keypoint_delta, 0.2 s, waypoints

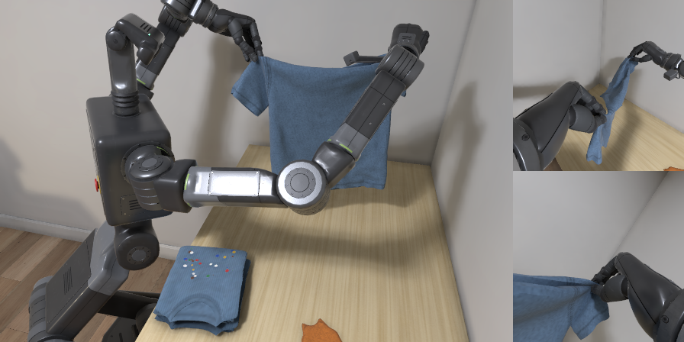R 352 270 962, 32 58 75, 23 -81 53, 0, tips 16 39 125, 22 51 126, 6 49 126, -13 47 121, -28 49 109. L 0 269 957, 49 77 -40, -70 9 -71, 0, tips 15 -36 125, 21 -49 125, 4 -47 126, -13 -47 122, -28 -49 109. Base. Camera 791, 0 54 84, 100 1 0

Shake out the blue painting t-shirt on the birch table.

R499491493502499501502499500t505539479i497478490m499488493r500500500l500500500 L500494497502498496502498496t505461480i498522489m501511493r500500500l500500500 B500500500
